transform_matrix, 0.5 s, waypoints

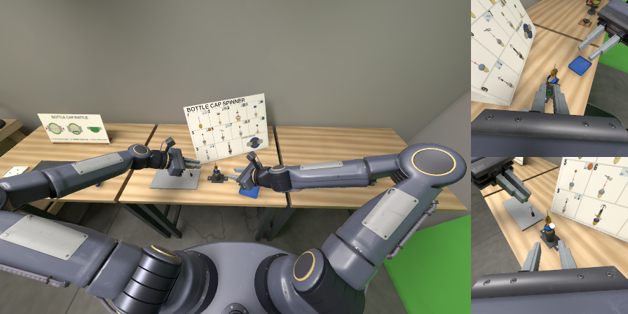R 419 19 134, 45 68 -57, 83 -55 0, 31. L 454 177 145, 32 -74 -59, -92 -40 0, 12. Base. Camera 49 3 685, 64 2 -77, 3 -100 0
right matrix: 0.315 0.834 0.454 0.419 0.480 -0.552 0.681 0.019 0.818 0.003 -0.575 0.134; gripper: 0.031
left matrix: 0.237 -0.916 0.324 0.454 -0.540 -0.402 -0.740 0.177 0.807 0.001 -0.590 0.145; gripper: 0.012
base: 0.000 0.000 0.000

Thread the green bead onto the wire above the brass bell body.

right matrix: 0.315 0.834 0.453 0.419 0.480 -0.552 0.682 0.019 0.819 0.003 -0.574 0.134
left matrix: 0.219 -0.929 0.300 0.473 -0.543 -0.371 -0.753 0.109 0.811 0.002 -0.586 0.159; gripper: 0.008
